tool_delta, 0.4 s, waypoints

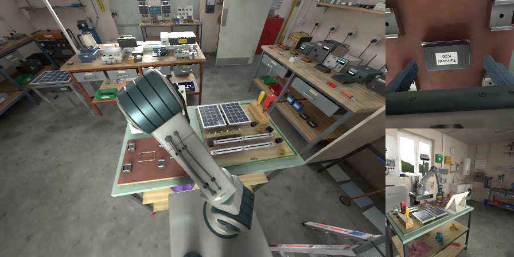R -90 655 417, 1 100 1, 99 -1 15, 110. Base. Camera 737, 0 76 65, 100 0 0

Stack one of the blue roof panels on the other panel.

R562605485481521462500 B500500500
